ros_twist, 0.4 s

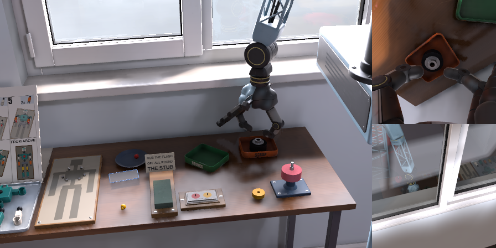R 623 274 66, 0 1 -100, 60 80 0, 38, tips 0 -32 158, 30 125 157, 0 29 160, -30 125 156. Camera -672 470 824, 87 2 -48, 0 -100 -4

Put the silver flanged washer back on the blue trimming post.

twist: {linear: {x: 0.003, y: -0.009, z: -0.071}, angular: {x: 0.00, y: 0.00, z: 0.00}}
gripper: {position: 0.038}
thumb: {thumb_x: 0.000, thumb_y: 0.000, thumb_z: 0.000}
index: {index_x: 0.000, index_y: 0.000, index_z: 0.000}
middle: {middle_x: 0.000, middle_y: 0.000, middle_z: 0.000}
ring: {ring_x: 0.000, ring_y: 0.000, ring_z: 0.000}
